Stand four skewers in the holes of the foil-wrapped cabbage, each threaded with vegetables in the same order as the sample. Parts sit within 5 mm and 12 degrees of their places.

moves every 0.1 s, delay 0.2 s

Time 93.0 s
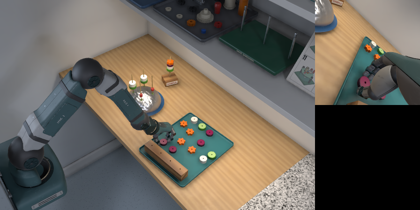C544 R506827527502600501586498551027t515525625i521567626m504567626e445698486

Rt501512496i499496498m501498498
Rt501511497
Ri500494499m500496499
Rt500507499i500495499
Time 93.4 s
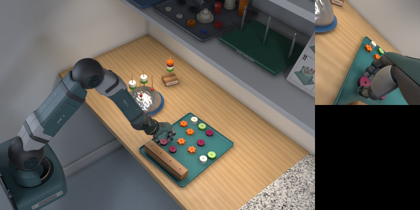C544 R506827527502600501586498551025t515527624i521567625m504568625e445698486

hold
hold
R500493500t500508498
R499483501t500507499i500496499m500497499
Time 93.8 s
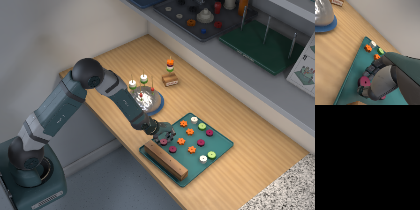C544 R506827527502600501586498551025t515526624i521566625m504567625e445698486

R497473509500498500500t500506499i500497499
R494468519500496500500
R491465531500494500500
R488464539500492500500
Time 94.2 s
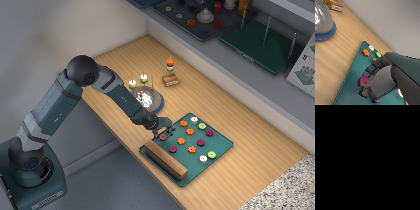C544 R505817530502600501584498553026t515526625i522566625m504567625e440692485

R487463542500491500500
R486463542500492500500
R487463543500492500500
R486464543500492500500
